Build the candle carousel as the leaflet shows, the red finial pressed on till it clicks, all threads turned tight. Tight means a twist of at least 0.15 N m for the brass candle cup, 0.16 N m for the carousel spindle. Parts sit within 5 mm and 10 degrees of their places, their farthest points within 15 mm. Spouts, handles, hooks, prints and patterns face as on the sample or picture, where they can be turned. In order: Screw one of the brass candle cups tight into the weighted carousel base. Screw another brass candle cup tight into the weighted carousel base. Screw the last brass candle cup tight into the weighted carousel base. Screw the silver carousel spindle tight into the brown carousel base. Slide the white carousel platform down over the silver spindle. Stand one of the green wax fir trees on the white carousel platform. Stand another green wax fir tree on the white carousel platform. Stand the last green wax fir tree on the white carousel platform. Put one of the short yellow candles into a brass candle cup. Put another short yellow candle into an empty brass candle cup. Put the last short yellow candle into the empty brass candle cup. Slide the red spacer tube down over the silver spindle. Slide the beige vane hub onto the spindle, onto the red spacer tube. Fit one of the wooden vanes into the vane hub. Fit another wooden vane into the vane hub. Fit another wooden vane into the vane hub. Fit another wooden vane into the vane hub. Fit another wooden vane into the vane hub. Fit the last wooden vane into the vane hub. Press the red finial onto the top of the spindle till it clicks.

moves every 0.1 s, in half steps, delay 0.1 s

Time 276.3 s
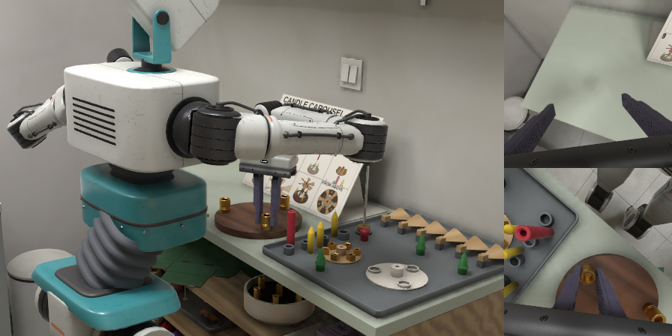C516 R511648636500600500413500549028e557580576 L429619734524587544588500452128e354603684

R500502500500608500500
R500502500500608500500
R500502500500608500500
R500502500500608500500
R500502500500610500500e498504502
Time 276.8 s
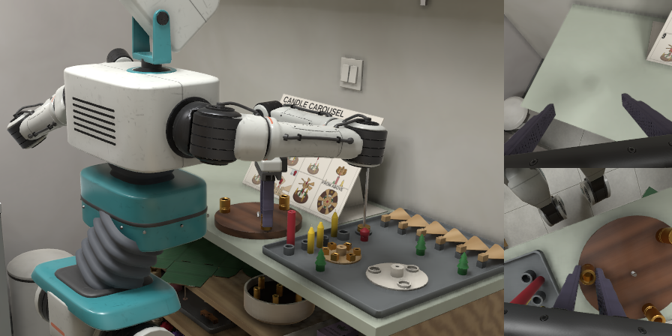C516 R511648636500600500508500600028e557583576 L429619734524587544588500452128e354603684

R500502500500610500500
R500502500500608500500
R500502500500608500500
R500502500500608500500
R500502500500608500500
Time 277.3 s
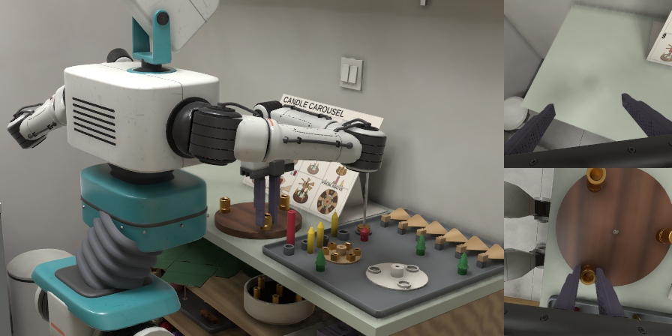C516 R511648636500600500590500543028e557586576 L429619734524587544588500452128e354603684

R500502500500608500500
R500502500500608500500e498506500
R500502500500608500500
R500504500500608500500
R500504500500608500500
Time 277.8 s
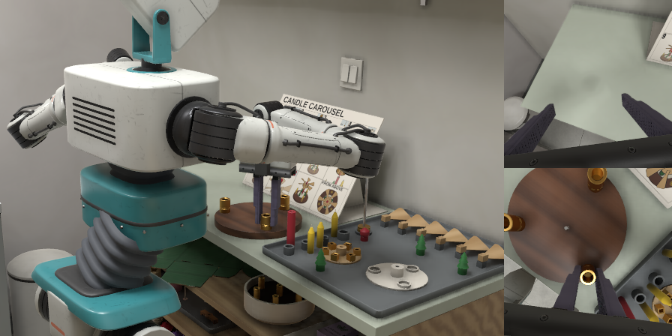C516 R511648636500600500583500445028e556589576 L429619734524587544588500452128e354603684

R500504500500608500500
R500504500500608500500
R500504500500608500500e498512498
R500504500500610500500
R500504500500610500500
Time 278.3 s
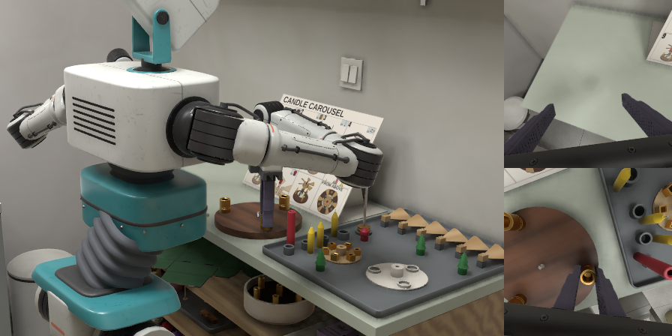C516 R511648636500600500494500400028e555593576 L429619734524587544588500452128e354603684

R500504500500600500500
R500504500500562500500
hold
hold
R500504500500500500500
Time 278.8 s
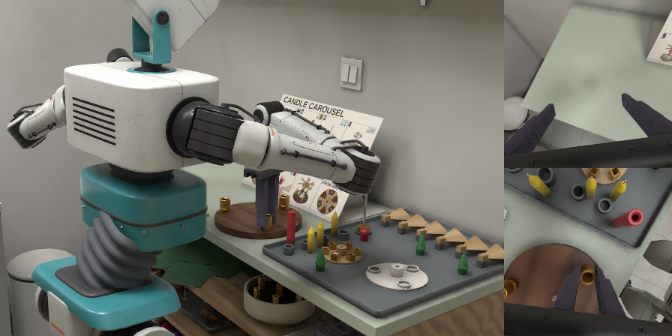C516 R511648636500600500439500420028e554596575 L428619734524587544588500452128e354603684

hold
hold
R500504500500498500509
hold
hold
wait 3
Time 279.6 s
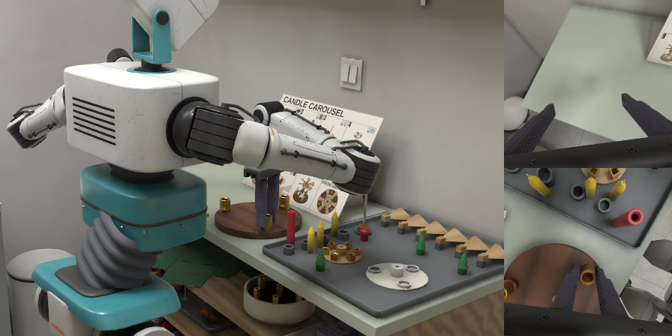C516 R511648636500600500439500421037e554596575 L429619734524587544588500452128e354603684

R500500500500492500500
R500500500500454500500
R500498500500412500500
R500498500500394500500
R500500500500392500500e508476500
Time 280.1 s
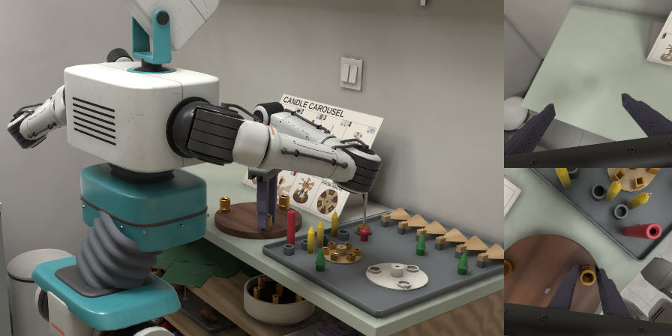C516 R511649636500600500481500402037e555594576 L429619734524587544588500452128e354603684

R500500500500392500500
R500500500500392500500
R500500500500392500500
R500500500500392500500
R500498500500392500500
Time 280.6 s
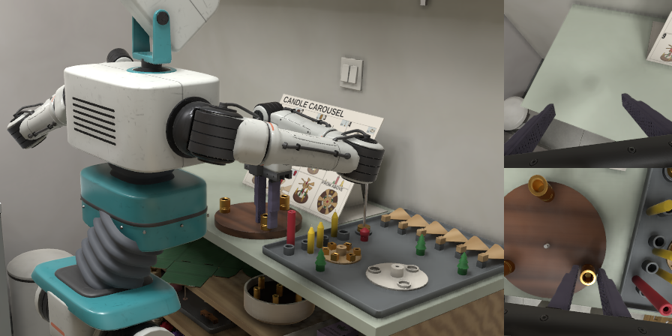C516 R511649636500600500575500433037e556589576 L429619734524587544588500452128e354603684

R500500500500392500500
R500500500500392500500e504482500
R500500500500392500500
R500500500500392500500
R500500500500392500500
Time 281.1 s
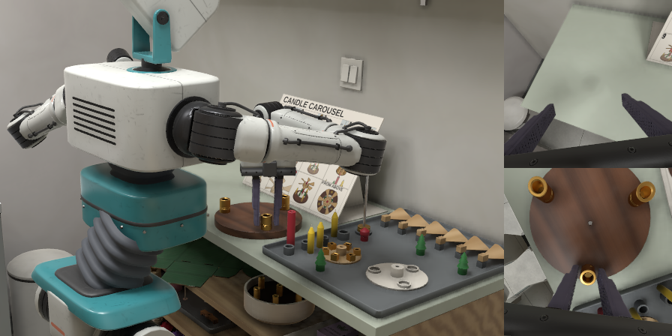C516 R511648636500600500598500520037e557586576 L429619734524587544588500452128e354603684

R500498502500392500500
R500498500500392500500
R500500500500392500500
R500500500500392500500e502484502
R500500500500392500500
